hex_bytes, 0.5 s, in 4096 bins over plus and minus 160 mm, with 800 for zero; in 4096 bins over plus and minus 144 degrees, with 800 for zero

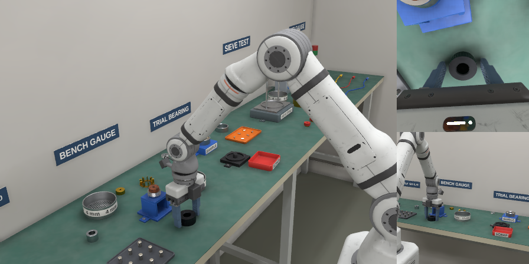R -55 659 967, 0 100 0, 66 0 75, 66. Camera 675, -1 38 92, 100 3 0

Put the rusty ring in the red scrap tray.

8647EB4998048757F3712
